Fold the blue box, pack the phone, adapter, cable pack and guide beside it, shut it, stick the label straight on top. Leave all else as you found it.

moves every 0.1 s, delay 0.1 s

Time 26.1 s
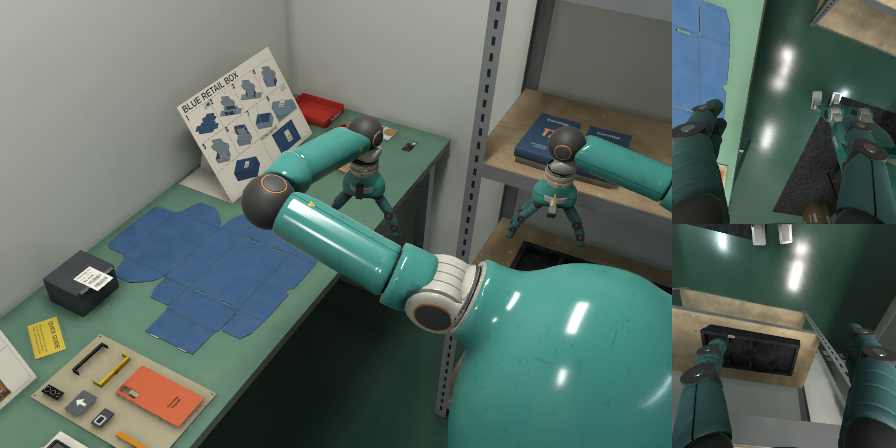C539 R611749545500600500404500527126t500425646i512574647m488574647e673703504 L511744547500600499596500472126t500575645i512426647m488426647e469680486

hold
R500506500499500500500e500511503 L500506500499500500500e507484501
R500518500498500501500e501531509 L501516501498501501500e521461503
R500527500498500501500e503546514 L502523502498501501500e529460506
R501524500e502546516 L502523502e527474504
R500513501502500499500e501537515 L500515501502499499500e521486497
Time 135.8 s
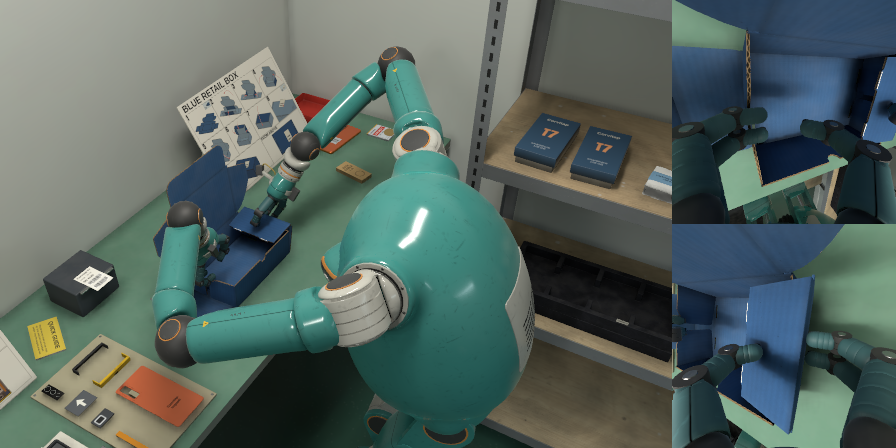C539 R448782597448582475529544585042t500470630i512529630m488529631e534698646 L426782555512593536550463578032t500525630i512476631m488477631e428739461

Ri500500501 Lm500498501
R497504498504501499500
R491509495511504497500
R488512495515507496500i500499500 Lm500497501
R490512500515507495500 Li500498500
R494510504514506496500m500495500
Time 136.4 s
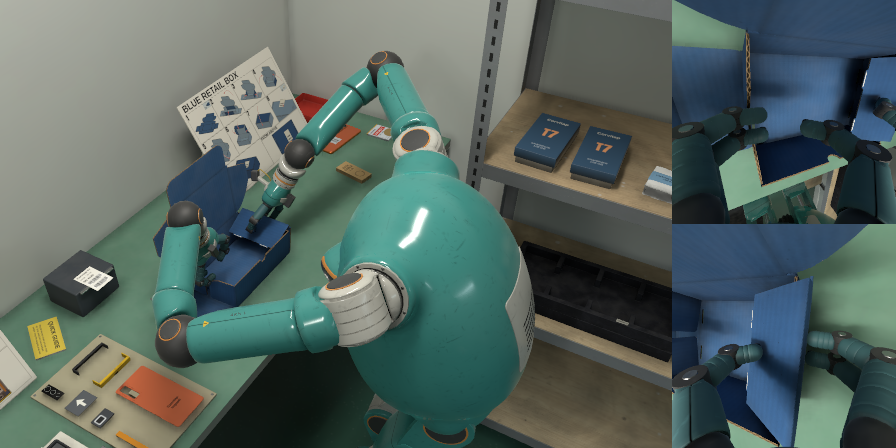C539 R445785595450586489535531588043t500470630i512530631m488529631e526702645 L426782555512593536550463578032t500525630i512476631m488477631e428739461

R497509506512506496500
R499509507510505497500m500495500
R499508506508504498500m500495500 Li500499501
R500507504507503499500m500495500
R500506503506503499500m500495500
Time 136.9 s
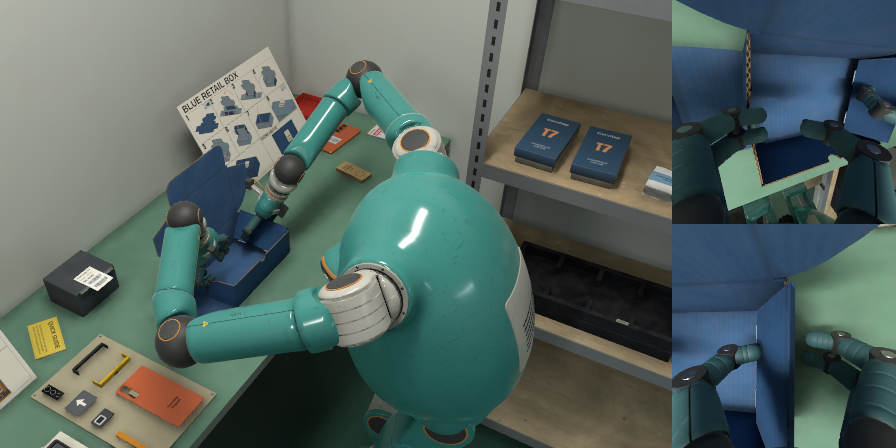C539 R443790598456589512545510589040t500469630i512529631m488524631e514706642 L426782555512593536550463578032t500525630i512475630m488476631e428739461

R499505503505502500500m500495500
R499505503504501501500m500495500
R500505502503501501500m500495500
R500504501502501501500m500495500
R499502501503501501500m500495500 Li500499502
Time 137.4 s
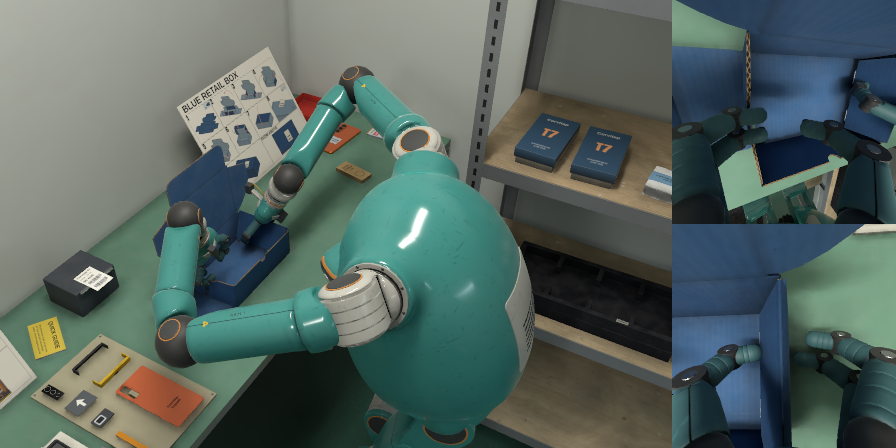C539 R443792600456587521548503588036t500469630i512529631m488516631e510709641 L426782555512593536550463578032t500525630i512476630m488476631e428739461

R499501501503501501500m500495500
R499501500502501500500t500497501m500495500 Lm500498500
R500501500m500494500 Li500499501
Rt500501500i500497499m500497498
Rt500511496i500490496m500493495
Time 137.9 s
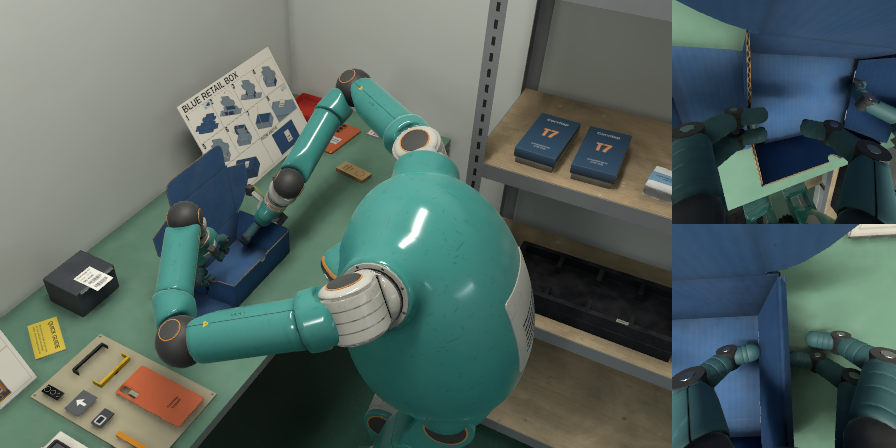C539 R443793600456586525550500587036t500467631i512529631m488511631e509710640 L426782555512593536550463578032t500525630i512477631m488476630e428739461

Rt500520492i500485494m500488492 Li500498501m500499501
Rt500520491i500485494m500486491
Rt500519490i500486495m500481490
R500500500t500517492i500490498m500479490
Ri500493499m500477489
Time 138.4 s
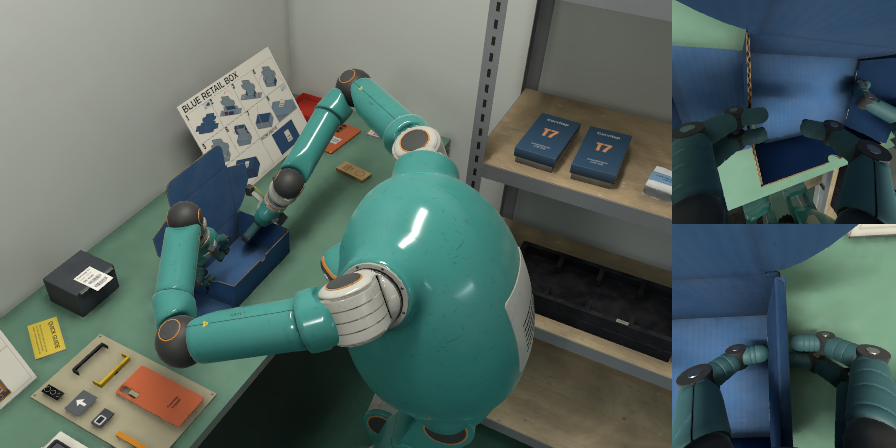C539 R443793600456586525549500587016t500478628i512513625m488510630e509710640 L426782555512593536550463578032t500525630i512477631m488476630e428739461

Rt500516492i500493499m500476487 Li500497501
Rt500517491i500493499m500476487 Lm500499502
R498500498500500501500t500518490i500492498
Rm500477486
hold
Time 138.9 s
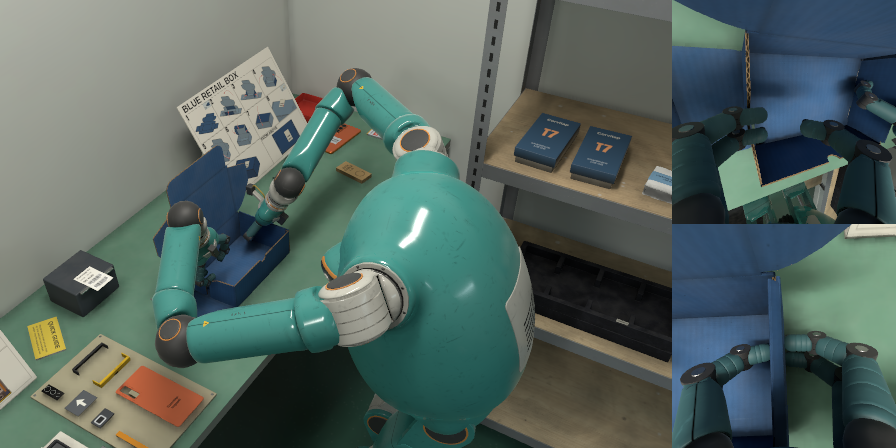C539 R443793601455586526549500587008t500481629i512507626m488506632e509710640 L426782555512593536550463578032t500525630i512476631m488476631e428739461

Rt500515491m500481488
R498502497501500502500t500507496i500497499m500490495
R498504497503501505500t500499500i500501500m500499500
R498506498505501508500t500498500m500501500 Lm500498501
R498507498507501509500
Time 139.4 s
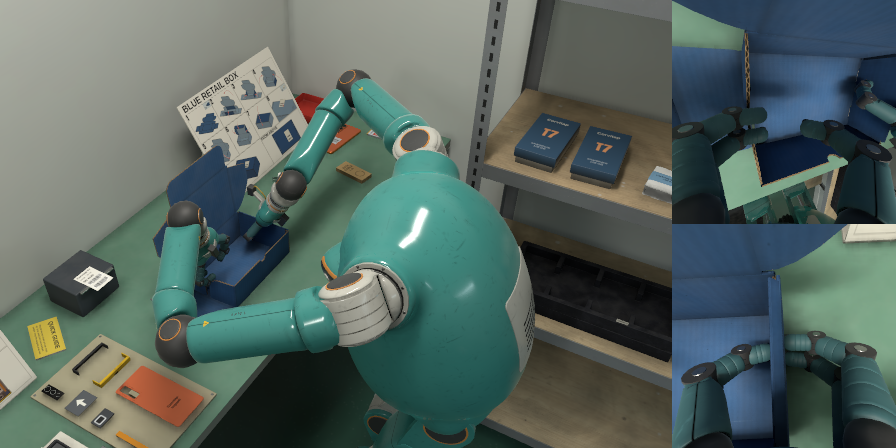C539 R443793600452583528550499587009t500481629i512507627m488507632e509711640 L426782555512593536550463578032t500525630i512476631m488476631e428739461

R499507499507502508500
R500507499506502506500
R500509498505502504500
R501511498504502503500t500504499i500504503m500496497 Li500499501
R501512498t500506499i500503503m500495497
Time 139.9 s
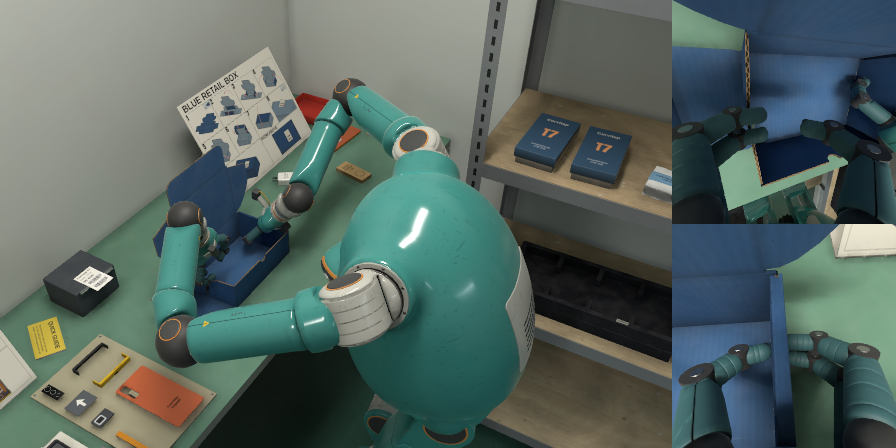C539 R442794601445576536552497585013t500479630i512509627m488509633e506716639 L426782555512593536550463578032t500525630i512476631m488476631e428739461

R501513498504501502500t500508498i500501502m500493496
R501514499t500507497i500498500
R501515499
R502516500 Lm500497501
hold
hold
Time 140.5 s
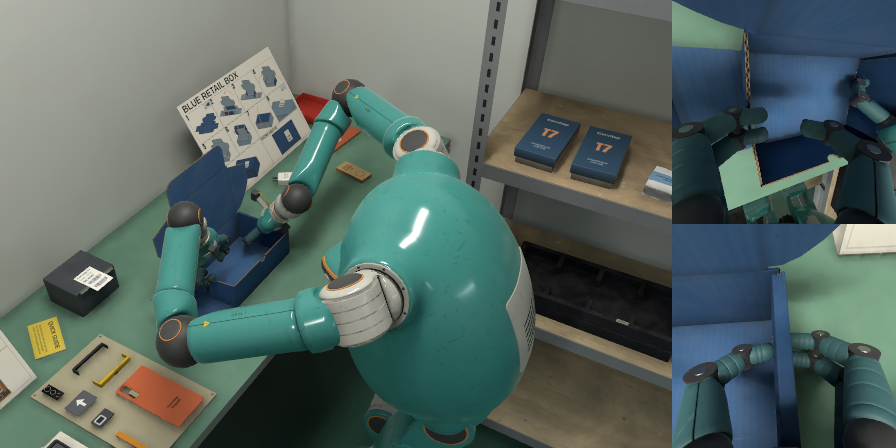C539 R442794600446576536552497585011t500482630i512511629m488510633e506716638 L426782555512593536550463578031t500525630i512476631m488476631e428739461

R501508500503501502500t500504499i500499500m500495498 Lm500497501
R501500501502500501500t500501500i500499500m500499500
R501494501500499499500t500499500i500501500m500501500
R500489500496499498500t500496500i500503500m500503500 L499503501
R505488497494499495500t500495500i500505500m500504500
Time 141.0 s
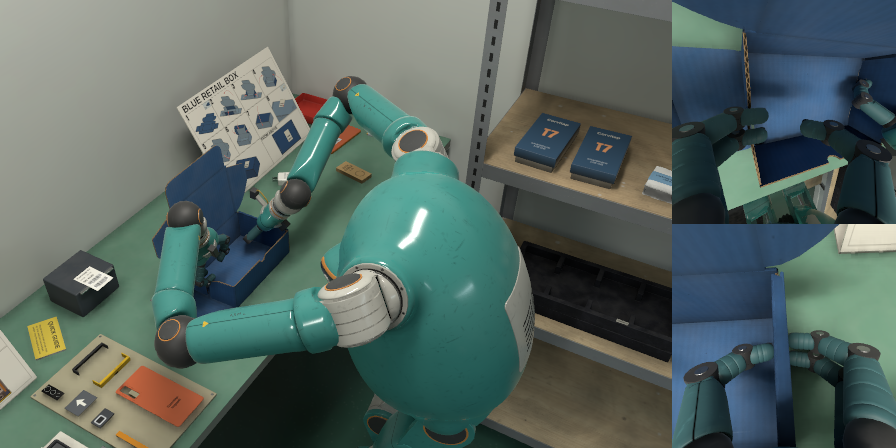C539 R443792600449579533551498586012t500482630i512511629m488510633e507715639 L426782555512593535550463578032t500525630i512477630m488475630e427739461

R509490495494499494500t500494499i500506500m500507499 Li500497502
R506495496496499496500t500492499i500509500m500513498 Lm500499501
R502499499t500493499i500508501m500510498
Rt500495500 Li500497501
Rt500497500
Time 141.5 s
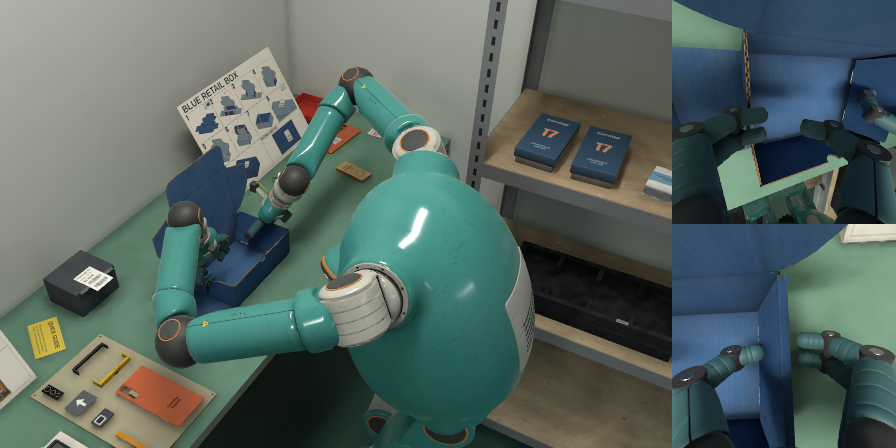C539 R445789598454585526549500587033t500471629i512521630m488522631e510709641 L426782555512593536550463578032t500525630i512477631m488475631e428739461

Rt500499501 Lm500500501
hold
Rt500502500
hold
R500502501t500503500 Lm500499500
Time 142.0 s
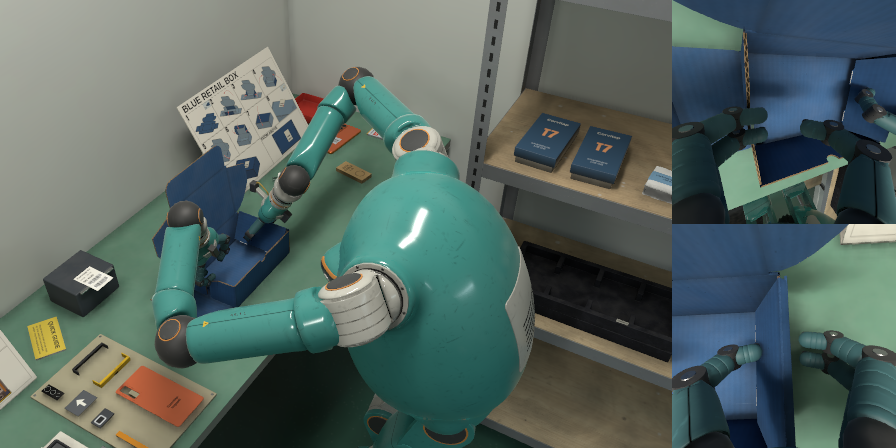C539 R445789598453585526549501587036t500470630i512522630m488523631e510709641 L426782555512593536550463578032t500525630i512476630m488476631e428739461

R500503502t500504500
hold
Rt500503499
Rt500503499
hold
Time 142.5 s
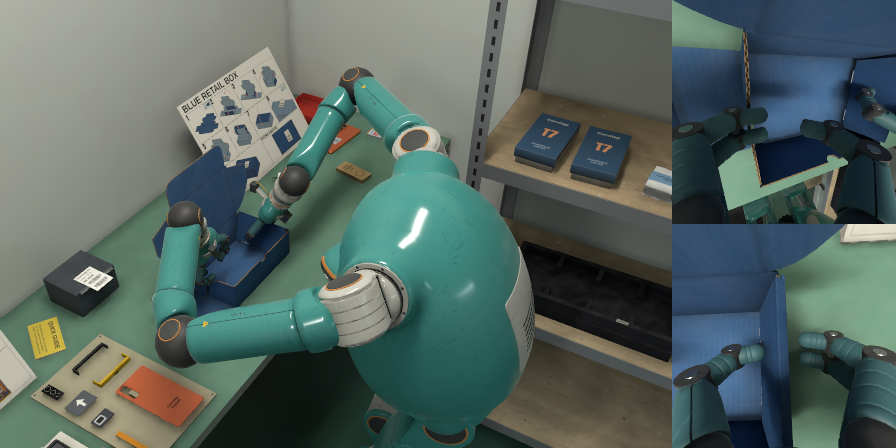C539 R445789599454585526549500587033t500472630i512522630m488523631e511709641 L426782555512593536550463578032t500525630i512476630m488476630e428739461

R497503501501501501500t500502500i500495501m500495500 Li500497502
R492508502504501504500t500501500
R491511503506500506500i500495500m500495500
R495512502506501507500t500502499i500500499m500500499e491513496
R498511501506501507500t500504499i500500499m500500499
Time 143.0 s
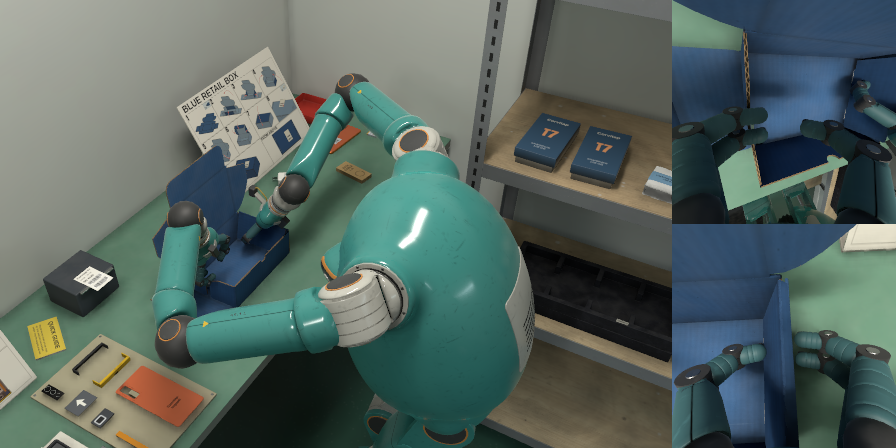C539 R442792600448580531550498586028t500474630i512518631m488519631e508713640 L426782555512593536550463578032t500525630i512476630m488476630e428739461

R500509500506501506500t500506498i500499498m500499498
R501509500504502504500m500498499
R502511501503502502500t500505498i500497499m500496499 Lm500498501
R502512502t500504499i500497500
R502512503502501501500
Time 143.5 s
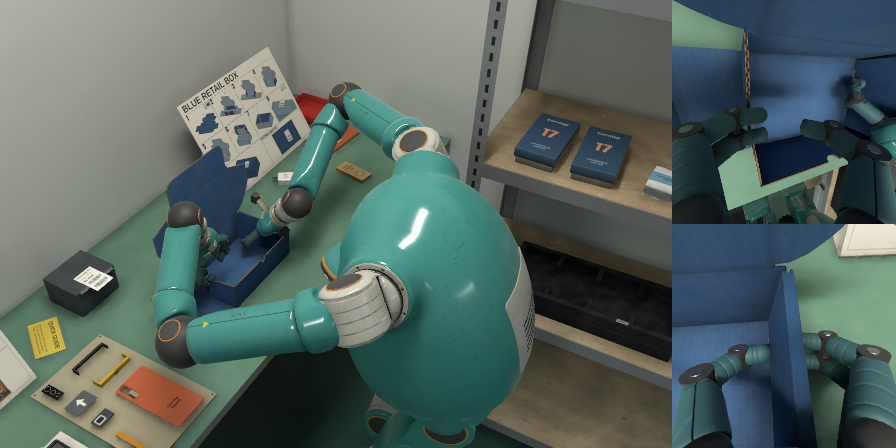C539 R442794599445574538553496585020t500480628i512517629m488517629e504718637 L426782554512593536550463578032t500525630i512476631m488476630e428739461

R502512504i500497500m500498500
Rt500502500i500497499m500497500 Lm500498502
R502509504t500502500i500496499
Rt500502500
Rt500502500i500496499m500496499
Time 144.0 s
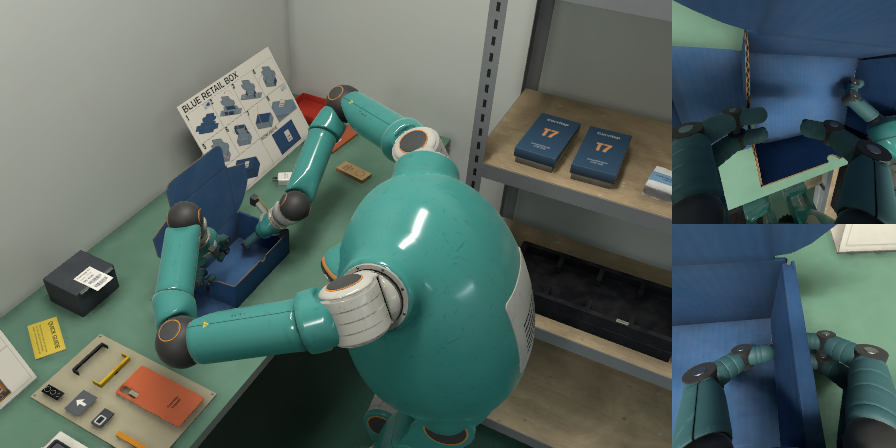C539 R442796599447575540555494583016t500483628i512516630m488516630e502719636 L426782554512593536550463578032t500525630i512476631m488477631e428739461

Rt500502500
hold
Rt500501500
hold
Rt500503499i500495499m500495499 Li500498501m500497501
R502508504
Rt500504498i500494498m500494498
R502508505i500494498
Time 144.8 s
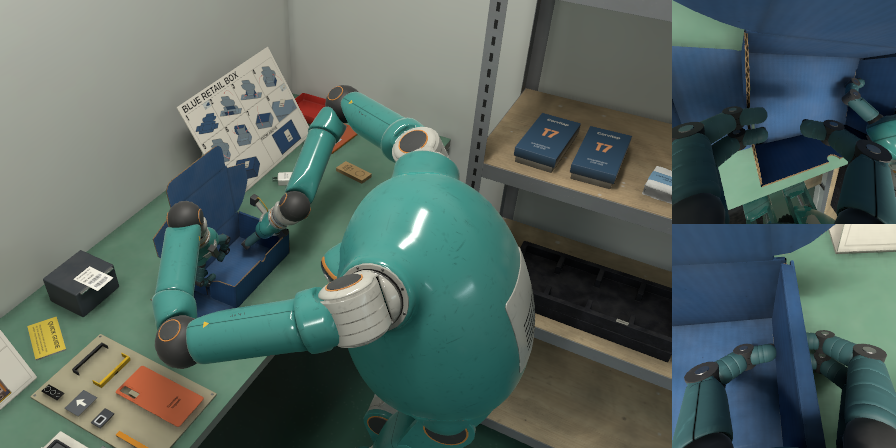C539 R442796599448575541555493583014t500484628i512515630m488515630e502719636 L426782555512593536550463578032t500525630i512476631m488476631e428739461

hold
hold
R502509505
R502511505
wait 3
R502509504t500505498i500493498m500494498
R502508504t500510495i500489495m500489495
Rt500513493i500487494m500487494
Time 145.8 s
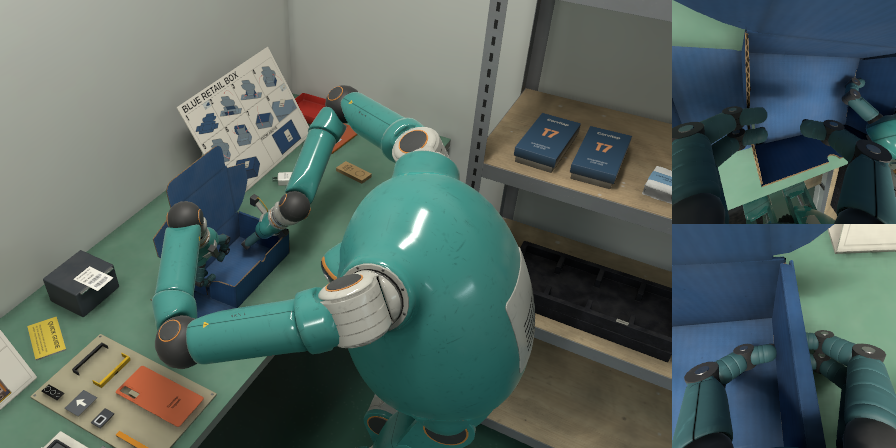C539 R442796599448575541556493583013t500484628i512515630m488515630e502719636 L426782554512593536550463578032t500525630i512476631m488476630e428739461

Lm500498502
Rt500513492i500486493m500486493 Li500499501
Li500499500
R501509503
R501511503
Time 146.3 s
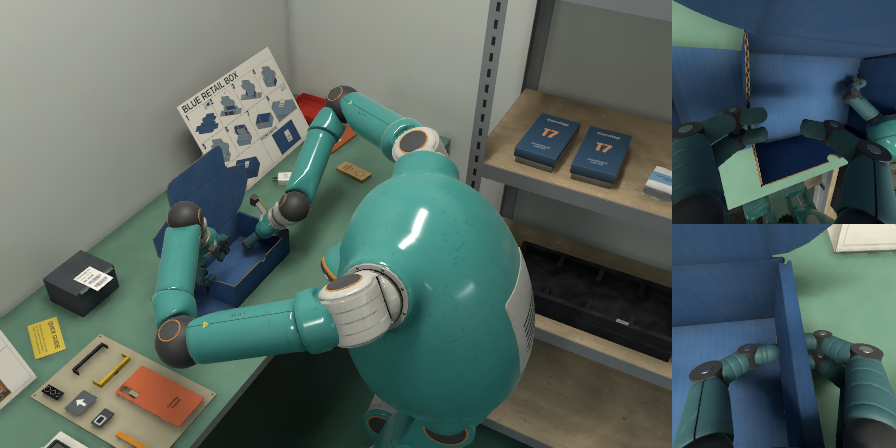C539 R442796599448575542556493582008t500488628i512513630m488513630e502719636 L426782555512593536550463578032t500525630i512476631m488476631e428739461

Rm500487494
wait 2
Rt500507495i500489495m500489495 Li500499501m500497501
Rt500504497i500491497m500491497
R501512503t500502498i500493498m500493498 Lm500496501
R501513503t500501498m500494498
R501514503t500500499i500494498
R501515503i500495498m500495498
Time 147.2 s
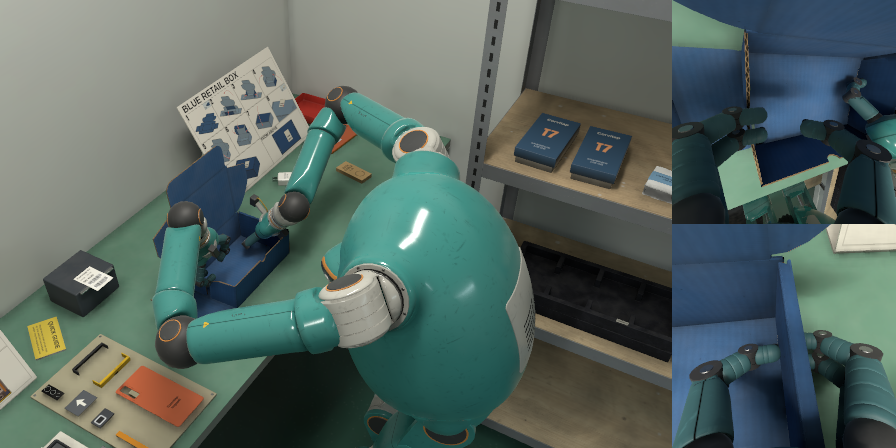C539 R442796599449575542556492582008t500488627i512513630m488513630e502720636 L427782554512593536550463578032t500525630i512476631m488476630e428739461

hold
Rt500499501i500495499m500496499
Li500499501
Lm500498502
Ri500495498
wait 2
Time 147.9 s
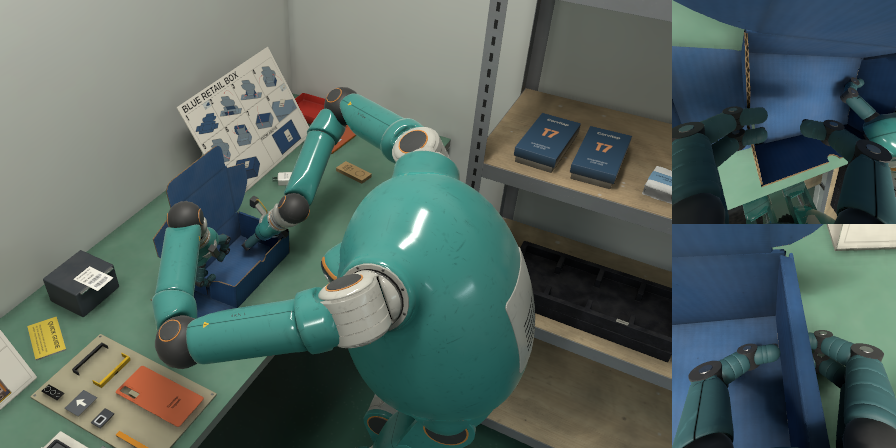C539 R442797599449575542556492582009t500488628i512514631m488514630e501720636 L426782554512593536550463578032t500525630i512476631m488476631e428739461

R501507503500496506500
R501504503501496508500
R501503502502496509500e505504502
R501504502503497510500e500502500
R502506500503497511500e490494495
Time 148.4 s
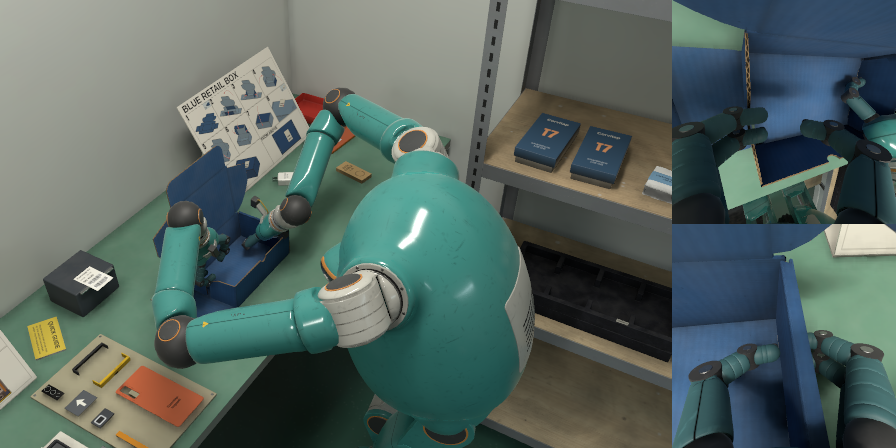C539 R442796600446571544556492582009t500487628i512514631m488514631e501720635 L426782555512593536550463578032t500525630i512476631m488476631e428739461

R502506500503497510500e480483489
R502505501e485486490
Re495499496
hold
hold
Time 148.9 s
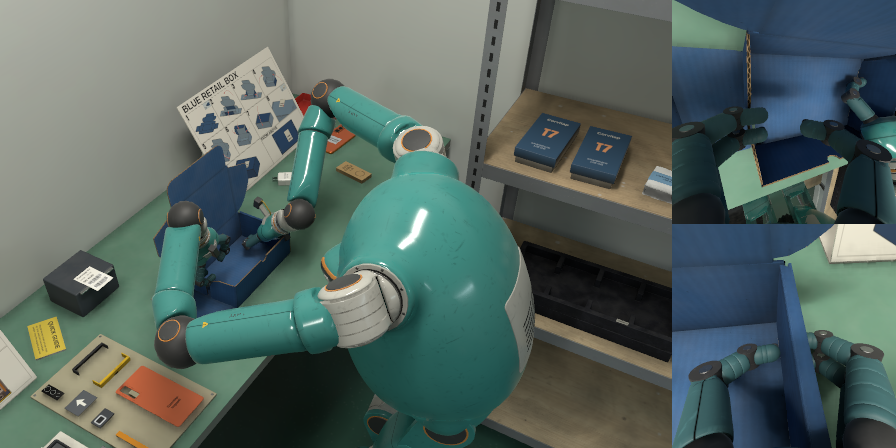C539 R442796600443568546557492582010t500487628i512514631m488514631e493712631 L427782555512593536550463578032t500525630i512477631m488476631e427739461

Li500498501
hold
Lm500498501
hold
hold
hold
Li500497501
hold
hold
hold
Lm500498500
hold
hold
Lm500499501
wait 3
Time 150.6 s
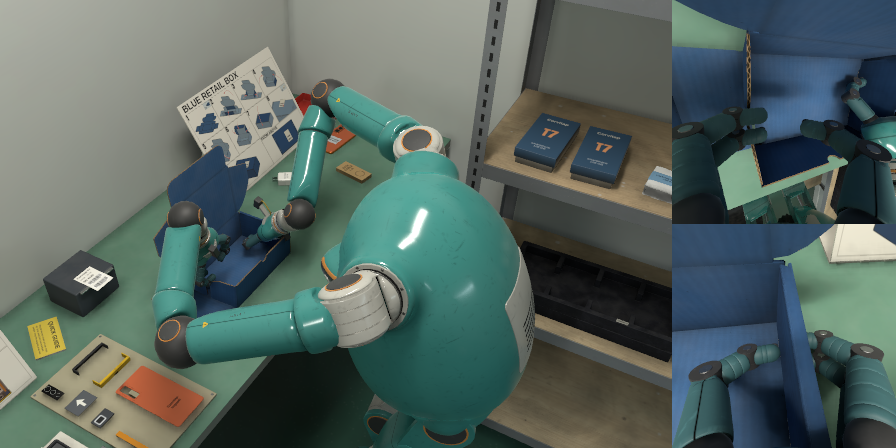C539 R442796600443568546557492582010t500487628i512514631m488514631e493712631 L427782555512593536550463578032t500525630i512476630m488476631e427739461

hold
Li500497502m500499501
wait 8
Li500497503
hold
hold
Li500497502
hold
hold
hold
hold
hold
Li500496502
Lm500499500
Lm500499500
Lm500500501
Lm500500501
hold
Li500496501
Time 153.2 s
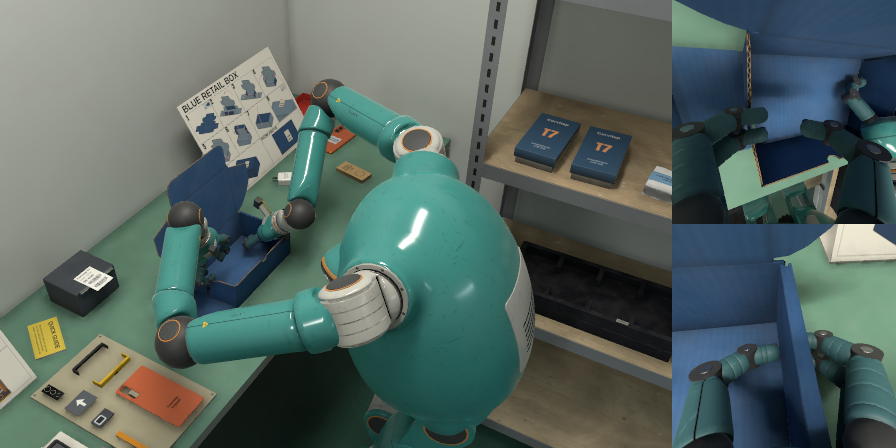C539 R442796600443568546557492582010t500487628i512514631m488514631e493712631 L427782555512593536550463578031t500525630i512477631m488476631e427739461

R501506501 Lm500499500
R500505501498496500500
R500504502493496494500
R499502502490495492500 Li500496502
R500499501488495491500
R501499499486495489500
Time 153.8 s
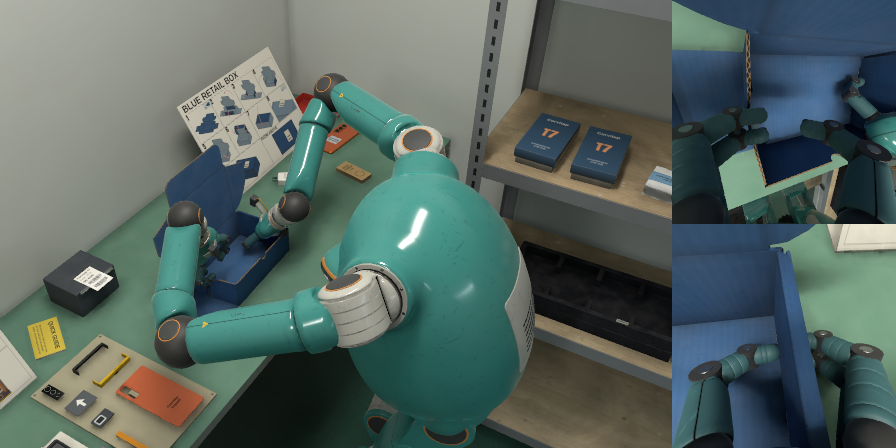C539 R442797600449576540555493583010t500487628i512514631m488514631e496708633 L426782555512593536550463578031t500525630i512476630m488477630e427739461

R501499498485495489500m500494497 Lm500497502
R501499498489496493500t500501499e512485505
Lm500497502
R500500498497498499500t500502499i500495498m500493497 Li500497502m500498501
hold
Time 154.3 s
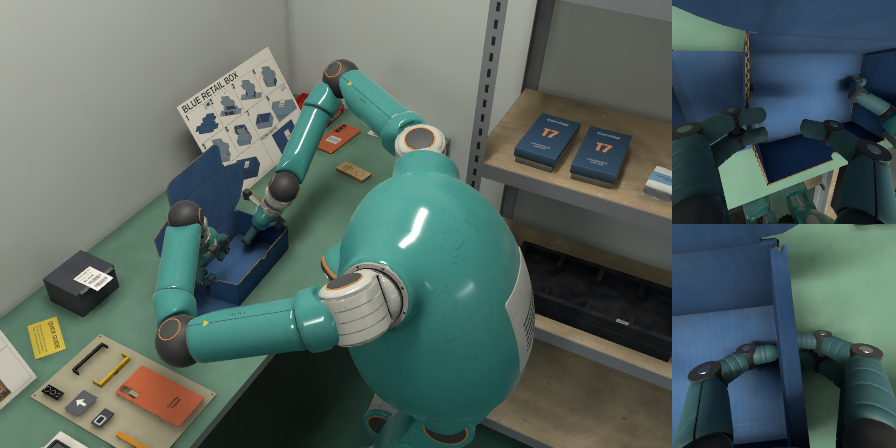C539 R442797600459588525551499586011t500486628i512514631m488515632e501701635 L426782555512593536550463578032t500525630i512475631m488476631e428739461

Li500498502
Ri500495498 Lm500498501
hold
R499501499497500496500 Li500498502
R500504500494500491500
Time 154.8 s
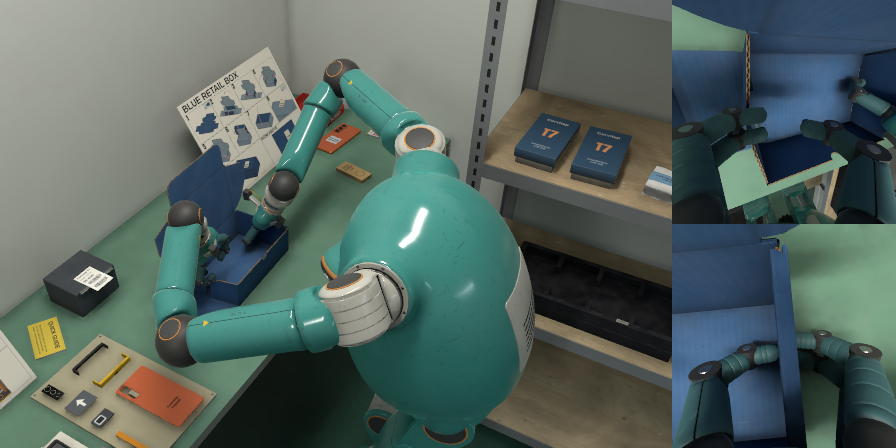C539 R442797600460588524550499587009t500487628i512513631m488514632e501701635 L426782555512593536550463578032t500525630i512476631m488476631e428739461

R499504500493499490500
R499504499493500490500i500497499
R499503498495500493500i500498500m500496498
hold
hold
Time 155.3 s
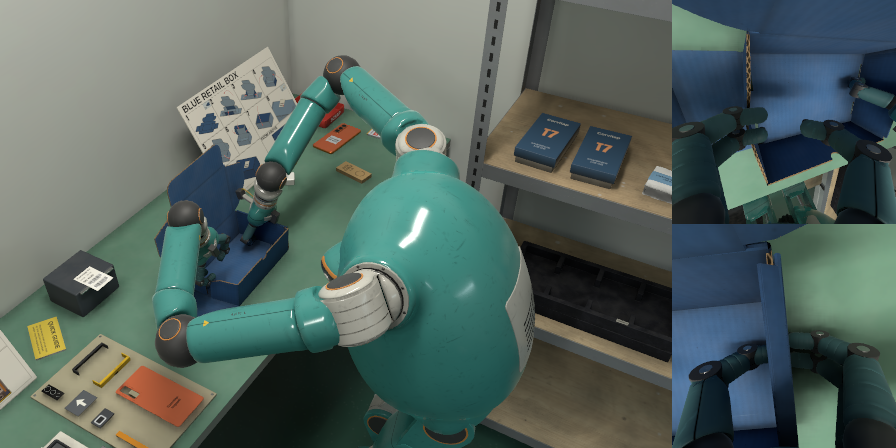C539 R443798601474596515550500587006t500488627i512511630m488512630e501699635 L426782555512593536550463578032t500525630i512476631m488476631e428739461

hold
Rt500505497i500494497m500493496
Rt500511493i500489494m500488493
Rt500514490i500486492m500485491
R499502498503501499500t500513491 Li500497501
R499503498505502497500t500515491i500485493m500484492
R499505498505502497500
R500507498505502497500t500514491i500485492
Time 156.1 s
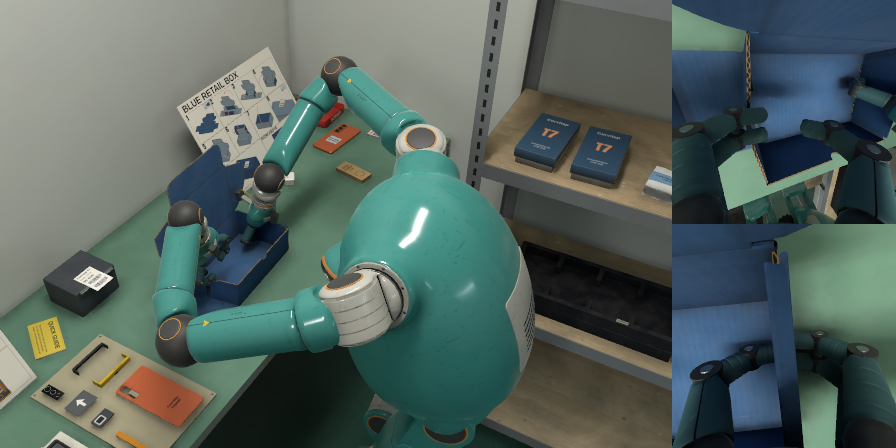C539 R443798600476595518550496586004t500489626i512511630m488511630e499699634 L426782555512593536550463578032t500525630i512476631m488476631e428739461

R500509499504502497500m500483491 Li500498501
R500511499503502497500
Ri500483491
hold
hold
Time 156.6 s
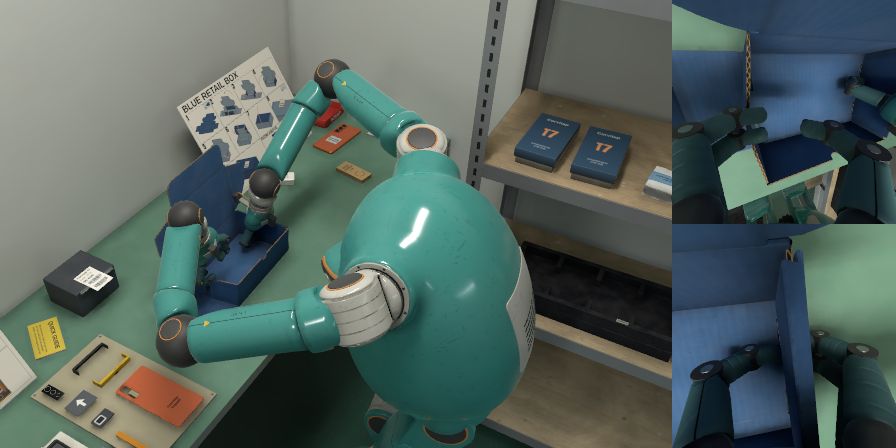C539 R443799600480595525552489585005t500490626i512511630m488512629e495699631 L426782555512593536551463578032t500525630i512476631m488476630e428739461

R501506499502500505500t500511495i500486493m500486494
R501502499504500512500t500508497i500488494m500488495
R501501498506500516500t500506497i500490495m500490496e502507503
R500501498507500517500t500506497i500491495m500492497
R499501498508500515500t500505497i500492496m500493499 Lm500498502
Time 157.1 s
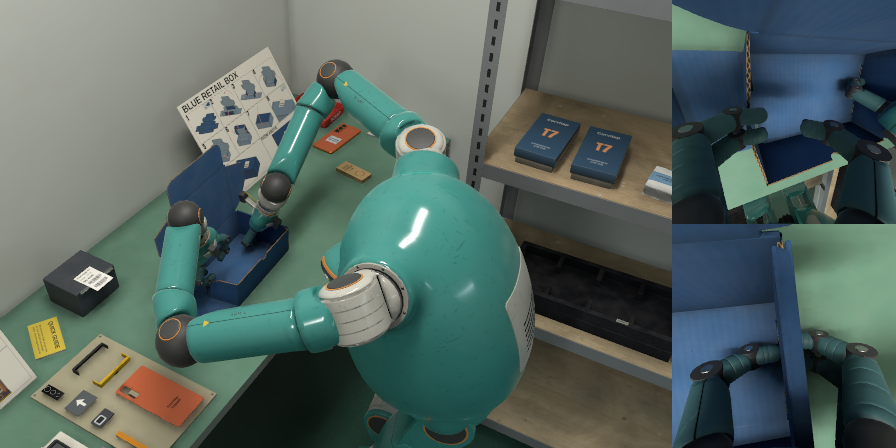C539 R443798601466589529552493585005t500489627i512510631m488511629e497700633 L426782555512593535550463578032t500525630i512476630m488476630e427739461

R499503498508499514500i500492495
R499505499506499514500t500503498
R499506499505498513500m500492498
Rt500501499m500492498
Ri500491494m500493499
